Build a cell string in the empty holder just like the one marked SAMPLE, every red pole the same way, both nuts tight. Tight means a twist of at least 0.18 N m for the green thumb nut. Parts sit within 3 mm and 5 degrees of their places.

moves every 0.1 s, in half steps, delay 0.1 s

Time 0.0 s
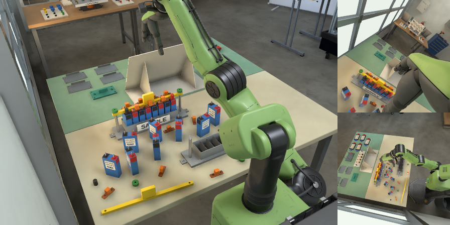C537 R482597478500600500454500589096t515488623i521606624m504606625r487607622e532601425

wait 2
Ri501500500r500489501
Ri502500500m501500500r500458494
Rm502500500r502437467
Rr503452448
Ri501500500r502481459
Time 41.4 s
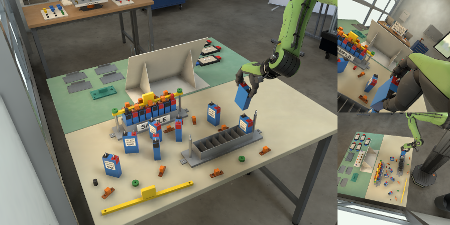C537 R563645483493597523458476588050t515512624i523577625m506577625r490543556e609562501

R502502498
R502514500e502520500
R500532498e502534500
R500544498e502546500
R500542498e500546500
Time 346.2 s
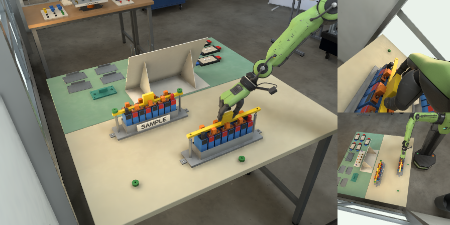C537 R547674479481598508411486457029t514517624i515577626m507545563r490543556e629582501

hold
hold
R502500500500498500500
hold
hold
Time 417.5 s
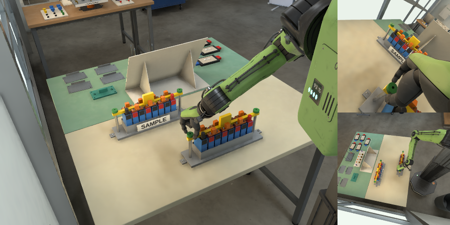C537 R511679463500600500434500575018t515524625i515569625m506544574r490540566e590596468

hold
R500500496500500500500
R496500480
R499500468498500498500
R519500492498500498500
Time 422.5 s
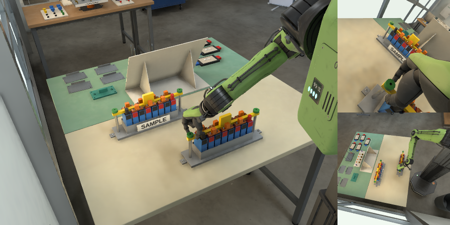C537 R513680464500600499434501575018t515524624i515570625m506544574r490540566e590595469

hold
hold
hold
hold
R498498478
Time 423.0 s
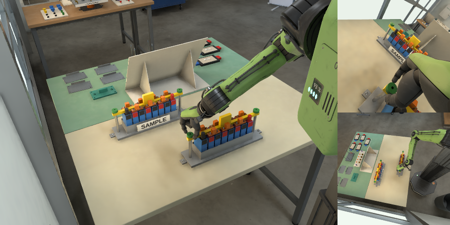C537 R512680464500600500434501575018t515524624i515570625m506544574r490540566e590596468

R499496464498502498500
R519498488498502498500
R536500525
R518502549502500500500
R486502543504500504500i500492499
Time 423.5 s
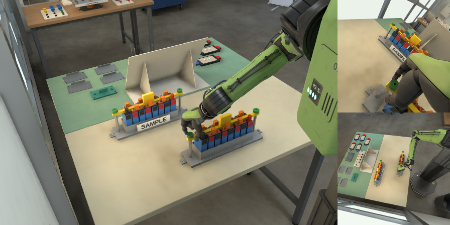C537 R514679462501600498434502575021t515524624i515576626m506544574r490540566e591594469

R459500508504500504500i500497500
R453498470i500499500
R480496454498500498500i500501500
R512498457496500496500t506506500
R541500490496500496500
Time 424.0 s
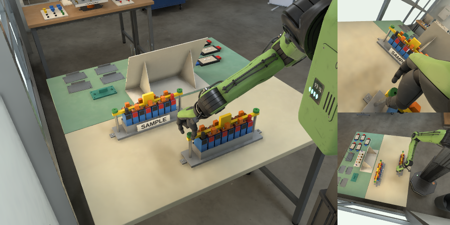C537 R508679462500600500434500575020t513521624i515569625m506544574r490540566e589600466

R547500528t500501500
R523502550502500500500
R486502545504500504500i499494499
R458500506504500504500
R453498468
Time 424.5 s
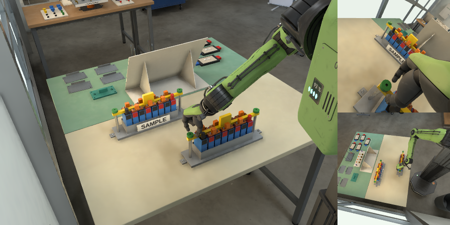C537 R513680467500600500434500575018t515524624i515571625m506544574r490540566e589592471

R480496452498500498500
R514498457496500496500t507506500
R541502492496500496500t503503500
R545500528t501500500
R522502548502502500500
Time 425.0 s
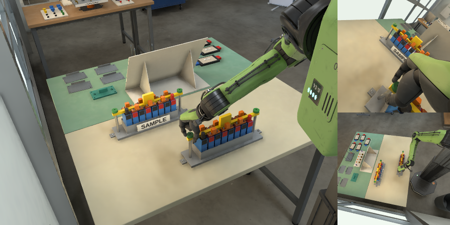C537 R512679460501600498434502575019t516524624i516572626m506544574r490540566e591598467

R488502543504502504500
R459500508504500504500t499500500
R451498470502500502500
R480496452498500498500t503502500
R514498457496500496500t507506500
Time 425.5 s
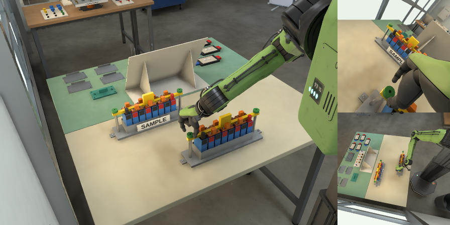C537 R509680465500600501434499575023t509518624i515570625m506544574r490540566e589598467

R541502492496500496500t502503500
R547500528t500501500
R522502548502502500500
R486502543504502504500
R456500506504500504500
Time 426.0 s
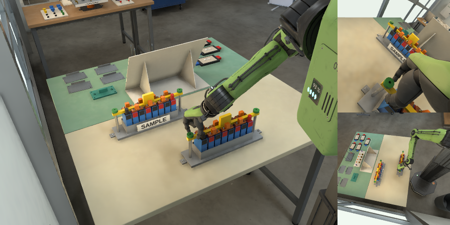C537 R515680465501600499434501575018t515524624i515571625m506544574r490540566e590592470

R453498470
R480496452498500498500
R512498457496500496500t507506500
R541500490496500496500
R547500528t500501500
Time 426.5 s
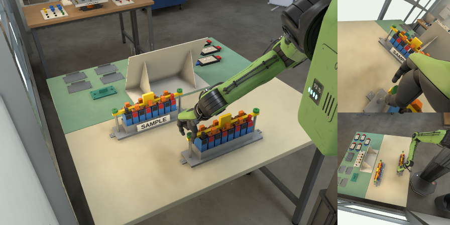C537 R510680460501600499434501575018t515523624i515570625m506544574r490540566e590600465

R522502548502500502500t499500500
R486502543504500504500
R459500508504500504500
R453500470
R480498452498500498500
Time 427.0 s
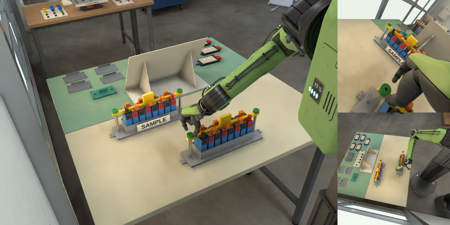C537 R511680467500600501434499575020t511522624i515570625m506544574r490540566e589595469

R512498455496500496500t508506500
R541500490496502496500
R546500524t501500500
R521502528502500500500
R487502515502500502500t499499500i499493499
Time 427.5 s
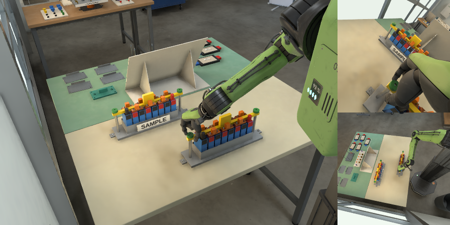C537 R514680461501600498434502575020t516524625i516576626m506544574r490540566e591595468

R478498500t499500500
Ri500499500
R496500498
hold
Rt500498500i500502500
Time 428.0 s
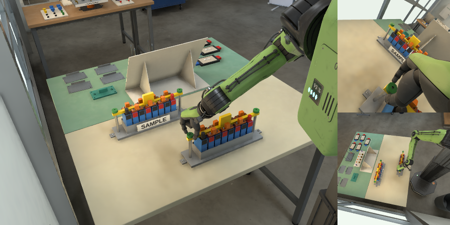C537 R511680463500600499434501575018t515524625i515570625m506544574r490540566e590596468

R502500502500490500500
R500500500500480500500
R498500500500472500500
R498500500500466498500
R500500500500464498500
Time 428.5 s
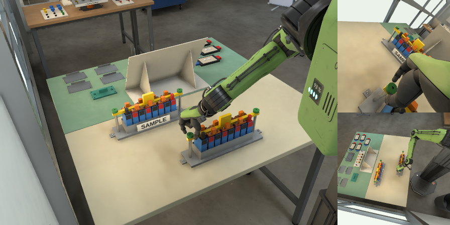C537 R511680463500600499425501566021t515522625i515572625m506544574r490540566e589593470

R502500500500466498500
R500500500500466498500
R500500500500464500500
R498500498500464500500
R500502500500466500500
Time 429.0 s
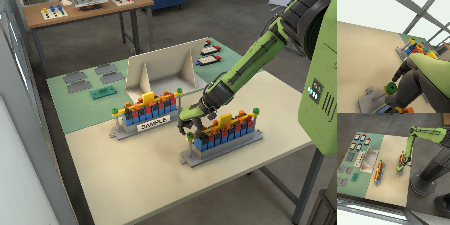C537 R511680464502600500407501538021t515522625i515572625m506544574r490540566e587584475

R500502500500472500500
R502502500500478500500
R500500500498488500500
hold
R500500500500500500500
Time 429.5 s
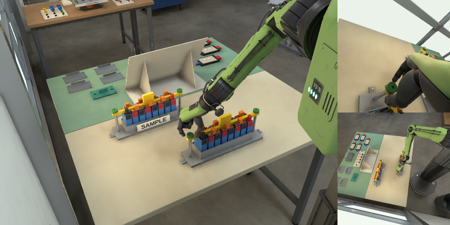C537 R511680464501600500401501515021t515522625i515572625m506544574r490540566e585580478

hold
hold
R500498498t500505500i500496500
R500498496t500506500
Rt500506500i500495500
Rt500505500i500495500
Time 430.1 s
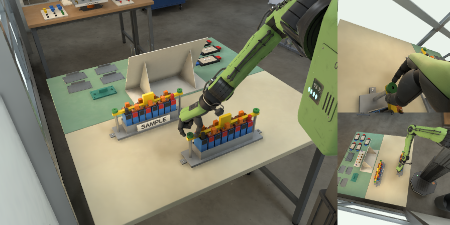C537 R511680463501600500401501515015t515526625i515568625m506544574r490540566e585580478

Rt500500499i500495500
Ri500495500
Rt502515496i502487496m500500499r500500499
R500500500500502500500t503530490i504474489m500500497r500500497
R502500498500516500500t505540482i507465482
R500498498500530500500m500500497r500500497
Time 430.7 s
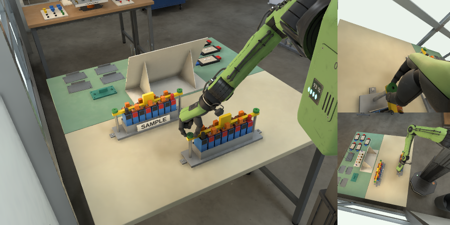C537 R511680463501600500401501516010t515529624i515564625m506544573r490540564e585580478

R500498500500536500500m500500497r500500497
R500500504500538500500t503536483m500500497
R500500504502538500500i507465482m500500497r500500497
R500498504502536500500
R500498504500524500500t504536483m500500497r500501497
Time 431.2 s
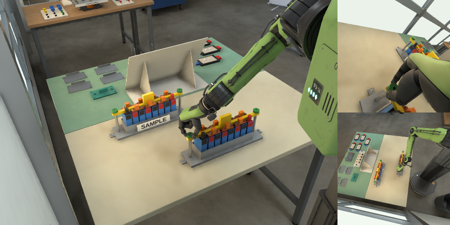C537 R511680462501600500411501545007t515531624i516563625m506544568r490540560e588587474

R502500504
Ri506467482m500500497
Rr500501499
hold
Rt506536483m500501499r500501499
hold
